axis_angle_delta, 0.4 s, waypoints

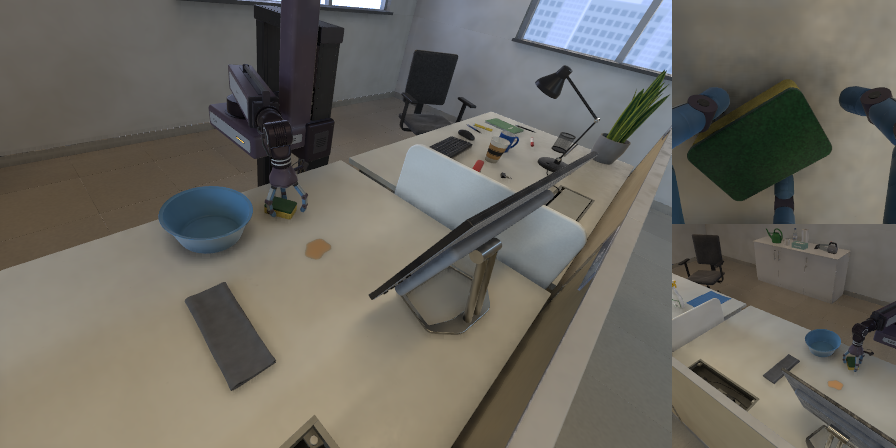R 175 459 28, -8 12 -99, 45 89 7, 92, tips 0 -54 147, 47 27 147, -47 27 147. Camera 688 1125 653, -59 -51 -63, -73 67 14

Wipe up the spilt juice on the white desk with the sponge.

position: -0.2 0.3 0.0; rotation: 0.77 0.59 -0.24 0.6; gripper: 6.7; thumb: 0.0 1.5 0.0; index: -1.3 -0.7 0.0; middle: 1.3 -0.8 0.0
